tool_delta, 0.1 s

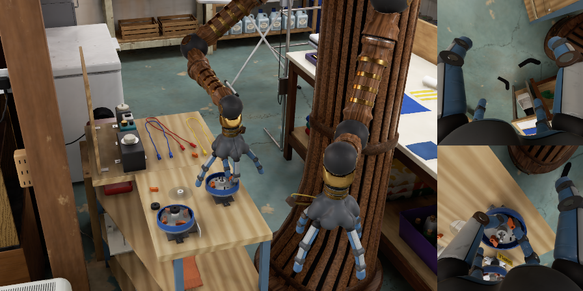R 35 1013 1573, 0 100 0, 34 0 -94, 22, tips 0 -20 179, 121 0 175, -1 22 179, -121 0 174. L 286 911 1058, 0 100 0, -58 0 82, 195, tips 0 110 179, 110 0 179, 0 -110 179, -110 0 179. Base. Camera 1089, 0 49 87, 100 1 0

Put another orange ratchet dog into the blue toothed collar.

R500500500500500500485t500503499i500500500m500496498r500500500 L500500500500500500500 B500500500
